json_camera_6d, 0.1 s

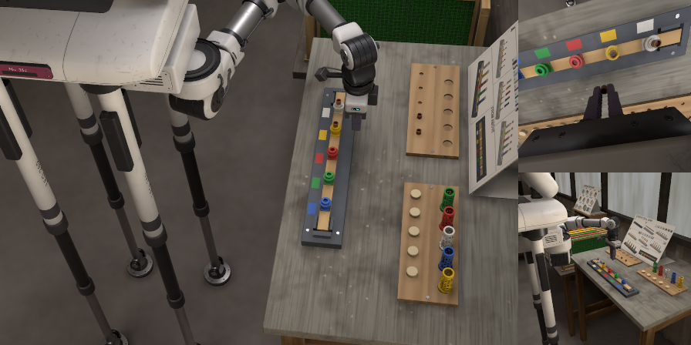R 228 -117 1823, 8 61 79, 15 -79 60, 11. Base. Camera 2352, -7 -62 -78
{"arm": {"position": [0.228, -0.117, 1.823], "rotation": [-0.985, -0.077, 0.154, 0.155, -0.785, 0.599], "gripper": 0.011}, "base": [0.000, 0.000, 0.000]}

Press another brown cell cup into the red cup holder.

{"arm": {"position": [0.193, -0.090, 1.810], "rotation": [-0.985, -0.080, 0.150, 0.156, -0.781, 0.604], "gripper": 0.000}, "base": [0.000, 0.000, 0.000]}
